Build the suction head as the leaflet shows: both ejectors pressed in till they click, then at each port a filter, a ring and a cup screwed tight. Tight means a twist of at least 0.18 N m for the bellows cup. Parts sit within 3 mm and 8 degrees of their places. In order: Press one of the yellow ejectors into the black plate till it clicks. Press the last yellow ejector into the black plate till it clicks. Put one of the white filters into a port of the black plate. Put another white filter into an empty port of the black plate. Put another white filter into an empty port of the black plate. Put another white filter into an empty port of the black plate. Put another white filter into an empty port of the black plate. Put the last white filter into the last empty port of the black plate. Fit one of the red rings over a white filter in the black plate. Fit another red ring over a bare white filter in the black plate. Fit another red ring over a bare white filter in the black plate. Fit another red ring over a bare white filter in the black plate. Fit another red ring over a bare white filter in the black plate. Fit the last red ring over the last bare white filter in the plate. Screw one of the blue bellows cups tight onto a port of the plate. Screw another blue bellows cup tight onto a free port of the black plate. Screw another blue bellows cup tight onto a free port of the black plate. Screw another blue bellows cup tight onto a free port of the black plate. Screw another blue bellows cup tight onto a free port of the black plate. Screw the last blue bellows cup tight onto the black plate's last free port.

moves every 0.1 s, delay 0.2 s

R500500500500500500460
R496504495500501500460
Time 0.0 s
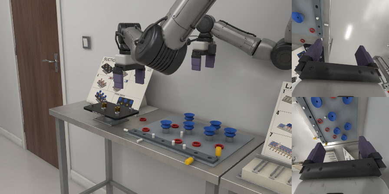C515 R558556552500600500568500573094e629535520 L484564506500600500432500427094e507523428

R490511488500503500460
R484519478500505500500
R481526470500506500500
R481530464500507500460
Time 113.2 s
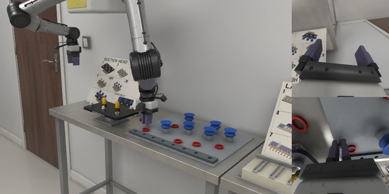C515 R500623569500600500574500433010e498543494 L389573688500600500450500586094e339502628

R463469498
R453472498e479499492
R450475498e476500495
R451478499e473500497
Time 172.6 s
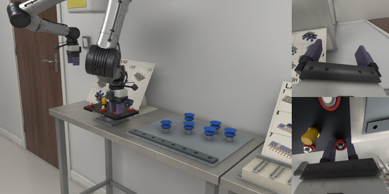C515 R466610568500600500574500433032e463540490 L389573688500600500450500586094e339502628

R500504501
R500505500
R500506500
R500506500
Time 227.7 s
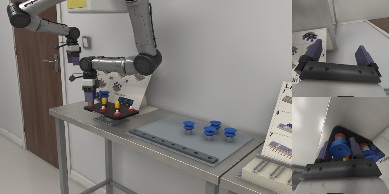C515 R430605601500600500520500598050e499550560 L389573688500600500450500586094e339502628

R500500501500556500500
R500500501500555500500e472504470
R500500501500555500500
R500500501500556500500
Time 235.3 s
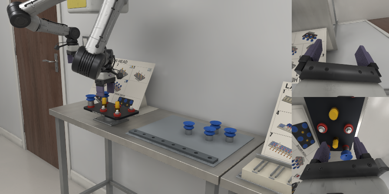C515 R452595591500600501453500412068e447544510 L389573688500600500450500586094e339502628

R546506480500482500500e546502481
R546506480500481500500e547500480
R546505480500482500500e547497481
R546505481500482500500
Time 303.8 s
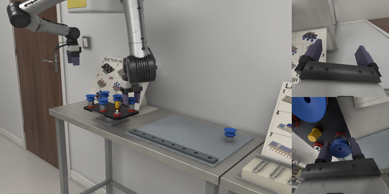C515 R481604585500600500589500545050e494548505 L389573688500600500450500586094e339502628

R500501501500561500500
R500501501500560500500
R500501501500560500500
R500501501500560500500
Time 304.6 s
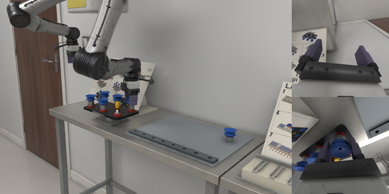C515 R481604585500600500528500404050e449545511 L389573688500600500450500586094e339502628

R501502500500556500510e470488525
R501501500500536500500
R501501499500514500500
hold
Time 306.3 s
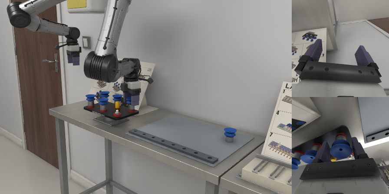C515 R481605586501600500564500423060e458547508 L389573688500600500450500586094e339502629

R500500500500442500500
R500500500500442500500
R500500500500442500500
R501500501500442500500
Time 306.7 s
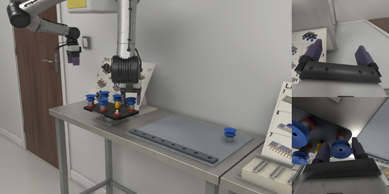C515 R481605586501600500600499498060e480549504 L389573688500600500450500586094e339502628

R500500501500443501500
R500500501500442501500
R500500500500446500460
R500500499500466500460
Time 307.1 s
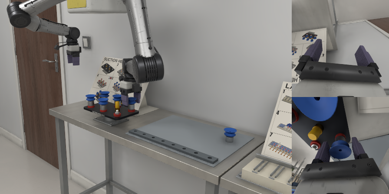C515 R481605586500600500568500573060e500548507 L389573688500600500450500586094e339502628

R500500500500488500460
hold
R500499501500500500460
R500499501500500500460
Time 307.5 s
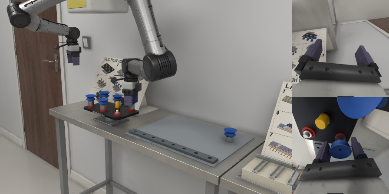C515 R481605586500600500533500595053e511546510 L389573688500600500450500586094e339502628

R500499501500504500490
R500499501500525500490
R500499501500547500490
R500500501500559500500
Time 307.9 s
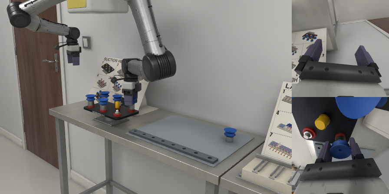C515 R481605586500600500538500593049e510546510 L389573688500600500450500586094e339502628

R500499501500561500500
R500499500500561500500
R500499500500561500500
R500499500500560500500
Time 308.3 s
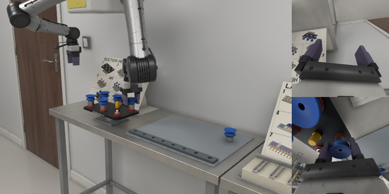C515 R481605586500600500594500534049e494548506 L389573688500600500450500586094e339502628

R499499500500560500500
R499499500500561500500
R499499500501561500500e447494509
R499499501501561500500
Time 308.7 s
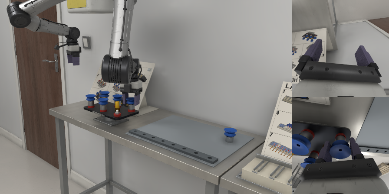C515 R481605586500600500586500449049e473549505 L389573688500600500450500586094e339502628

R498499501500561500500
R498499501500561501500
R498499501501561501500
R498499501501561500500e451482534
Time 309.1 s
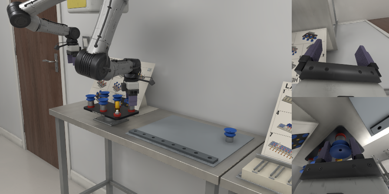C515 R482605585500600500515500401049e450546511 L389573688500600500450500586094e339502628

R498499501500561500500e468487525
R498499501500561500500e486493512
R498499502500561500500e497498502
R499499502500561500500e498499502
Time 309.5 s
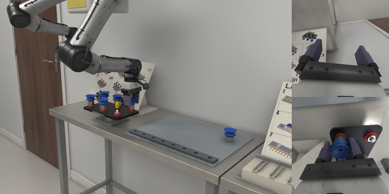C515 R481605585500600500433500426049e432539524 L389573688500600500450500586094e339502628

R499499502500561500500e499500501
R499499502500561500500e500500500
R499499502500556500512e499499502
R499499502500536500500e498499502
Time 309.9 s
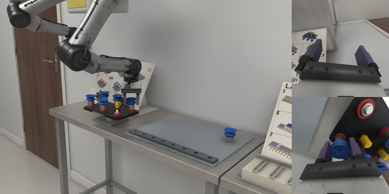C515 R481605585500600500400500505049e430539525 L389573688500600500450500586094e339502628

hold
hold
hold
hold
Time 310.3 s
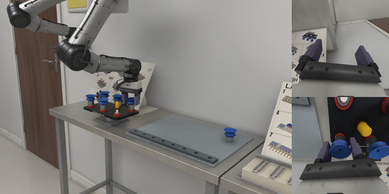C515 R481605586500600500411500546057e430538525 L389573688500600500450500586094e339502628

hold
hold
R501500500500476500500e507503494
R501500500500451500500
R501500500500440500500
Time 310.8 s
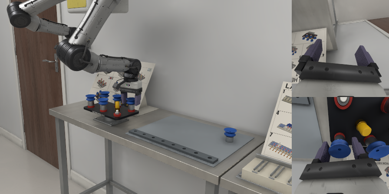C515 R481605586500600500410500543061e430538525 L389573688500600500450500586094e339502628

R501500499500439500500e551517467
R500500500500439500500
R501500499500440500500e557513476
R500500500500440501500
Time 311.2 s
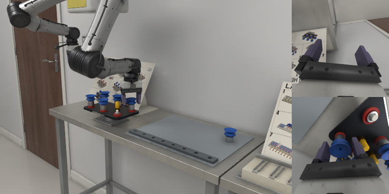C515 R481605586500600500409500459061e444544514 L389573688500600500450500586094e339502628

R501500500500440501500
R500500500500439501500e557504491
R500500500500439500500
R501500500500440500500
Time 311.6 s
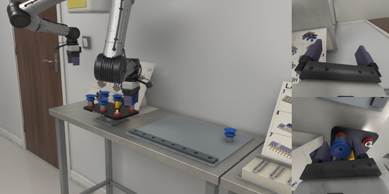C515 R481605586500600500474500404061e467548506 L389573688500600500450500586094e339502629

R499500501500440501500e552499504
R500500501500440501500
R501500500500440501500
R500500500500440501500
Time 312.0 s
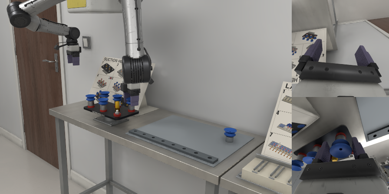C515 R481605586501600500558500419061e490549505 L389573688500600500450500586094e339502628

R500500500500440500500e544493516
R500500501500439500500
R500500501500439500500
R500500500500440501500
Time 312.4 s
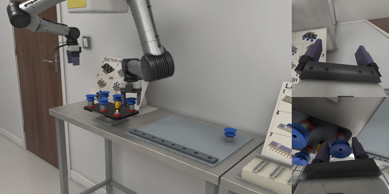C515 R481605585501600500600499494061e509546509 L389573688500600500450500586094e339502628

R500500500500440501500
R500499500500440500500e535487528
R500499501500444500460
R501500501499464500460
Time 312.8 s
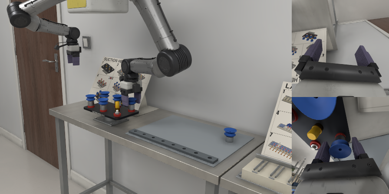C515 R481605585500600500568500573061e524542518 L389573688500600500450500586094e339502628

R500500500499486500460
hold
R500500500501501500460
R500500501501501500490
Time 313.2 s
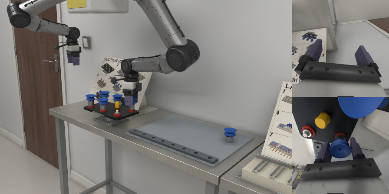C515 R481605585500600500530500595051e533538526 L389573688500600500450500586094e339502628

R500500501500504500490
R500500501500524500490
R500500501501547500500
R500500501501559500500
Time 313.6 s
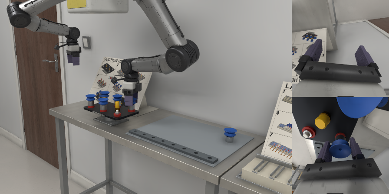C515 R481605585500600500536500593050e533539525 L389573688500600500450500586094e339502628

R500500501500561500500
R500500501500561500500
R500500501500561500500e464509481
R500500501500560500500
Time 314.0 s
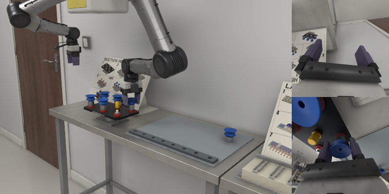C515 R481605585500600500593500536050e520543515 L389573688500600500450500586094e339502628

R500500501500560500500
R500500501500561500500
R500500501500561500500e456505489
R500500501500560500500
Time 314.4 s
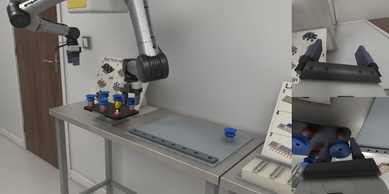C515 R481605585500600500587500450050e504547508 L389573688500600500450500586094e339502628

R500500501500560500500
R500500501500560500500e450501498
R500500501500560500500
R500500501500560500500
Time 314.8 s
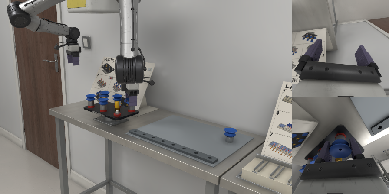C515 R481605585500600500516500401050e484549504 L389573688500600500450500586094e339502628

R500500501500561500500e445495510
R500499501499561500500
R500499501499560500500e445490520
R500499501500560500500
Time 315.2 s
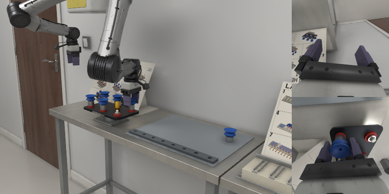C515 R481605585500600501434500425050e462547507 L389573688500600500450500586094e339502628

R500499501500560500500e448485530
R500499501500560500500
R500500500500556500511e467487526
R500500500500536500500e487494511
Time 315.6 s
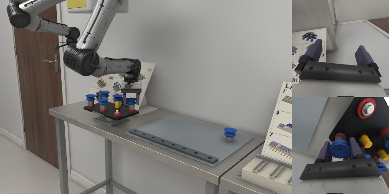C515 R481605585500600500400500503050e439542517 L389573688500600500450500586094e339502628

R500499500500513500500
R500499500500502500500
hold
hold
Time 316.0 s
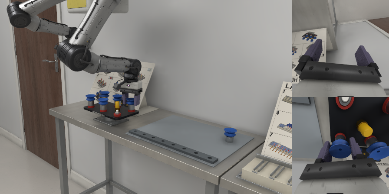C515 R481605585500600500411500545054e431539525 L389573688500600500450500586094e339502628

hold
hold
R500500501500475500500e507503494
R499500501500451500500
R500500500500440500500e542516469
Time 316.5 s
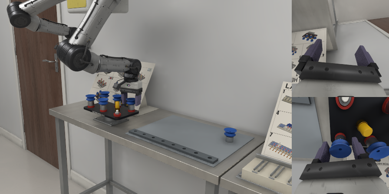C515 R481605585500600500411500545061e430539525 L389573688500600500450500586094e339502628

R501501499500439500500
R501501500500439500500e556515472
R500500500500439501500
R500500499500440501500e558510482
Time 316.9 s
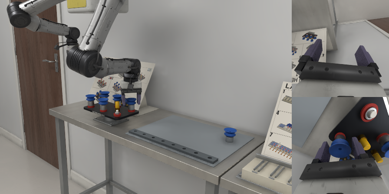C515 R481605586501600500405501468061e445544514 L389573688500600500450500586094e339502629

R500500500500440501500
R500500500500440500500
R500500500500440500500e556502497
R500500500500439501500
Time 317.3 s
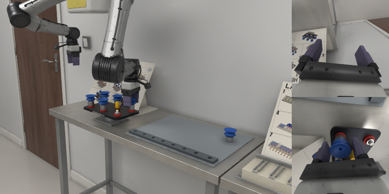C515 R481605586500600500465500406061e468548506 L389573688500600500450500586094e339502629

R501500500500439501500
R500500501500440501500
R500500501500440500500e547495511
R501500500500440500500
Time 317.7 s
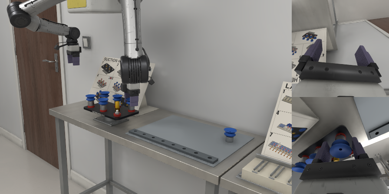C515 R481605586500600500550500414061e490549505 L389573688500600500450500586094e339502628

R501500500500440500500
R499500500500440500500
R500500500500440500500e540491521
R500500500499439500500
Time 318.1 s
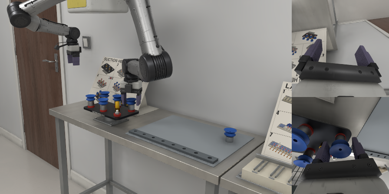C515 R481605586500600500599500484061e509546510 L389573688500600500450500586094e339502628

R501500501499439500500
R499500501500440501500
R500500500500444501460
R501499500500464500460
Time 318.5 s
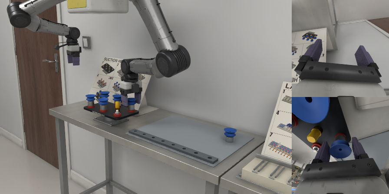C515 R481605586501600500575499567061e525542519 L389573688500600500450500586094e339502628

R500499500500487500460
hold
hold
hold
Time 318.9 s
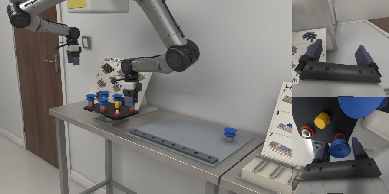C515 R481605586500600500530500595061e533539525 L389573688500600500450500586094e339502628

R500500501500500500460
R500500501500500500490
R500500501500504500490
R500500501500522500490e491504492
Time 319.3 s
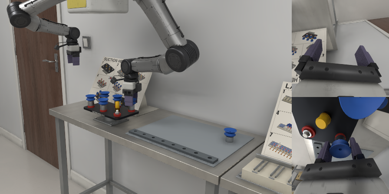C515 R481605585500600500530500595050e533539525 L389573688500600500450500586094e339502628

R500500501500543500500
R500500501500554500500
R500500501500556500500
R500500501500556500500
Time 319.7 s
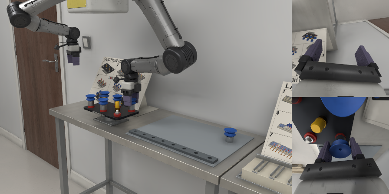C515 R481605585500600500558500581050e528540521 L389573688500600500450500586094e339502628

R500500501500556500500e468509481
R500500501500556500500
R500500501500555500500
R499500501500556500500
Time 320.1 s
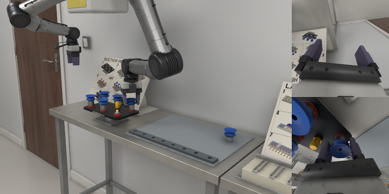C515 R481605585500600500599500514050e515545512 L389573688500600500450500586094e339502628

R499500501500556500500e461506488
R499500501500556500500
R499500501501555500500
R499500501501555500500
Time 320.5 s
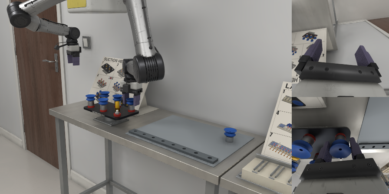C515 R481605585500600500578500437050e499548507 L389573688500600500450500586094e339502628

R499500501500556500500e454501498
R499500501500556500500
R499500501500556500500
R499500501500556500500e449496508
